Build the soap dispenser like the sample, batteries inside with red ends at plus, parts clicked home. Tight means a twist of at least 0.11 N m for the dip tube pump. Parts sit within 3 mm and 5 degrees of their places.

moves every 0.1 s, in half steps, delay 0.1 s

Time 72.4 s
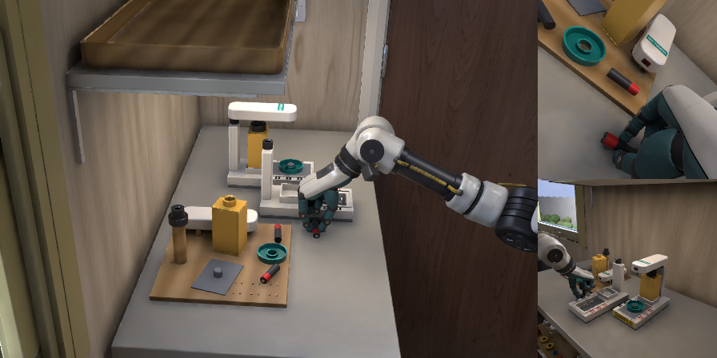C527 R525673533500600500400500501001t515536624i516559626m507544568r490540560l479540554e616645497

hold
Rm500500497l500501498
hold
R501494496m500501498r499501499
R500480494500504500500
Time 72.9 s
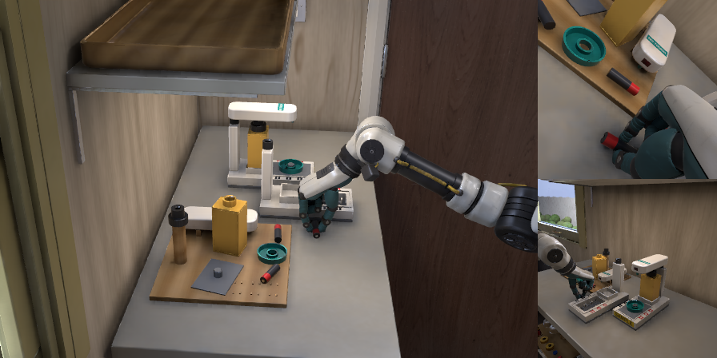C527 R525673533500600500400500501001t515536625i516559626m507544564r490541557l478541552e616645497

R497464494497510500500m500501498r500501499l500501499
R488446489493526499500
R481436479487542496500
R477428475486552495500r500501499
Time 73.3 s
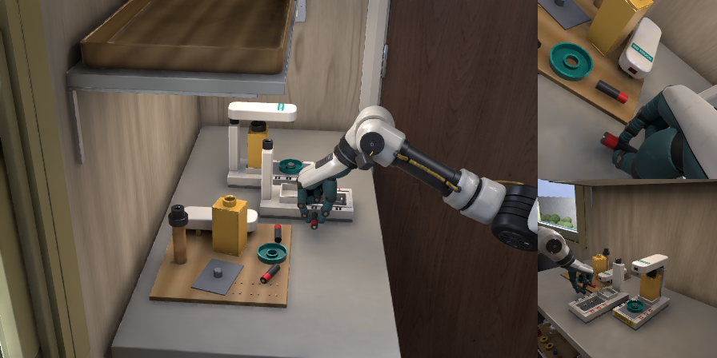C527 R523665532501600496401502514002t515536625i516559626m507545562r490542557l478541551e614645497

R476424476483556495500
R476424476483556497500
R477426475483556500500
R480430475483552500500
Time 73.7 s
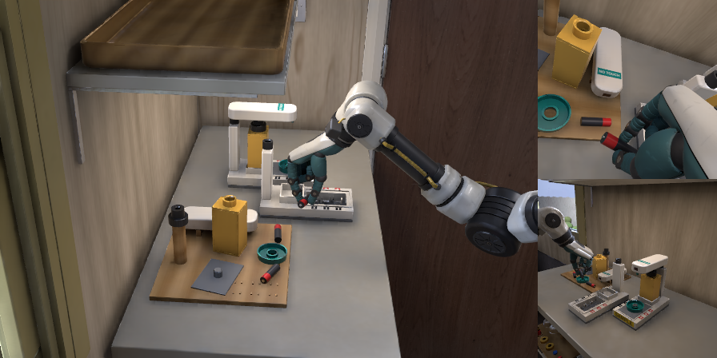C527 R518651526499599483414508551002t515536625i516559626m507545562r490542556l478542551e601644492

R483438478484546502500
R488456483490536502500
R494476489494524500500
R497490494497510500500
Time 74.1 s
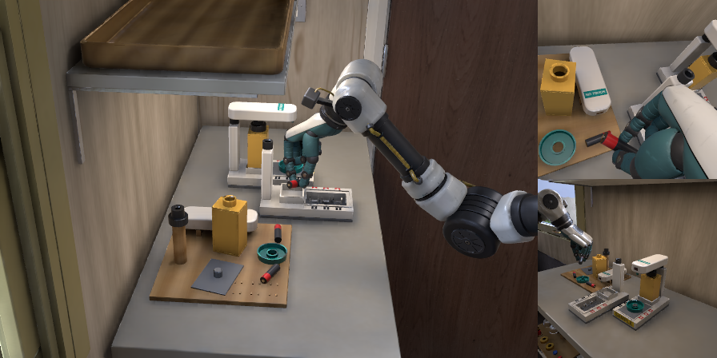C527 R514640522492597475434513574002t515536625i516559626m507545562r490542556l478542551e590641487

hold
hold
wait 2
R501498496
Re507494498
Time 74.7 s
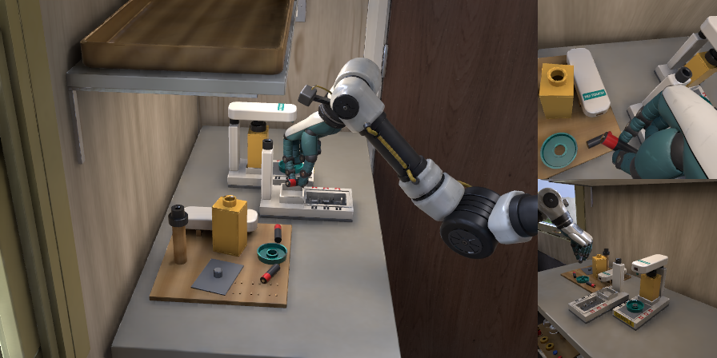C527 R513640522491596475435514575002t515536625i516559626m507545562r490542556l478542551e588641486

Re511488497
Re513482496
R503500497e514484494
Re515480493
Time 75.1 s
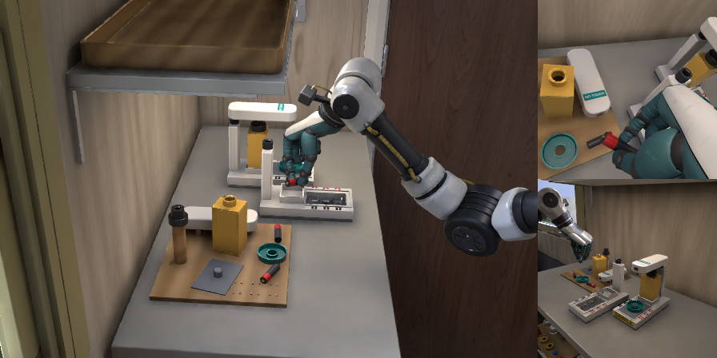C527 R514640522491596475435514575002t515536625i516559626m507545562r490542556l478542551e590638485

Re517476491
Re517474491
Re517474491
Re517474491
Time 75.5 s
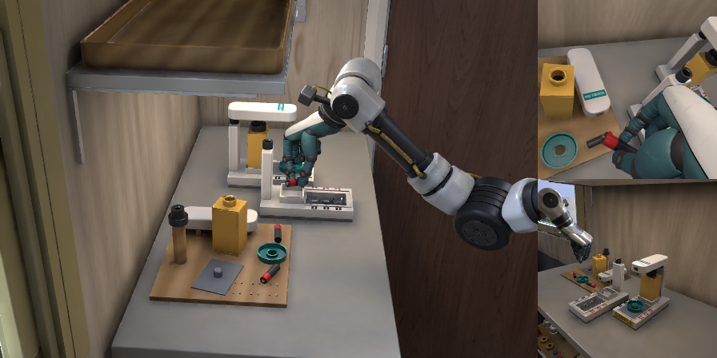C527 R513640522491596475435514575002t515536625i516559626m507545562r490542556l478542551e593634483

Re517472491
Re517470491
Re515468490
Re514468491
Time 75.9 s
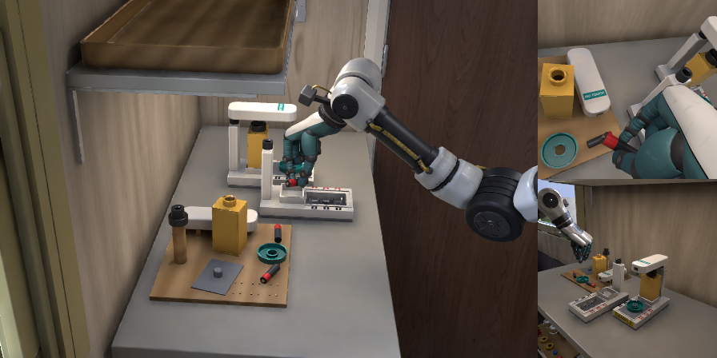C527 R514640522491596475435514575002t515536625i516559626m507545562r490542556l478542551e596628481

Rt503516494i502485495e514468491
Re514468491
Re513466493
Re510470493
